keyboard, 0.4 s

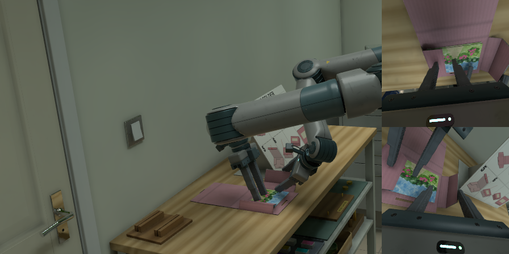R 242 742 1804, -41 60 68, 45 -52 73, 74. L 151 758 1728, 28 94 -20, 52 2 85, 40. Base. Camera 794, -3 28 96, 99 11 0

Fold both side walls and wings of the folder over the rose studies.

R> a23 r2 s38 k15 j9 z19 L> a1
